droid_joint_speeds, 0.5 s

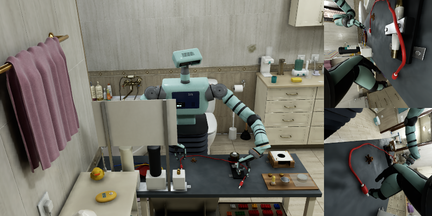R joints 32 35 -41 119 72 -78 -18, 400 -41 59, 42 3 -91, -9 100 0, 13, tips 13 21 104, 13 58 105, 6 36 62. L joints 36 50 -21 71 122 -75 -97, 575 308 67, 63 -14 -77, 22 98 0, 14, tips 13 -20 105, 13 -58 105, 6 -37 63. Torso joints 303. Base. Camera 1912 -23 1089, -91 -7 -41, -5 100 -5

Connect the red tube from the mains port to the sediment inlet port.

[-0.13, -0.05, -0.06, -0.18, -0.11, 0.24, -0.32, 0.84, 0.000, 0.000, 0.000, 0.000, 0.000, 0.000, 0.000, 0.000, 0.000, -0.09, -0.15, 0.05, -0.16, -0.07, 0.09, -0.27, 0.82, 0.000, 0.000, 0.000, 0.000, 0.000, 0.000, 0.000, 0.000, 0.000, 0.000, 0.000, 0.000, 0.000]
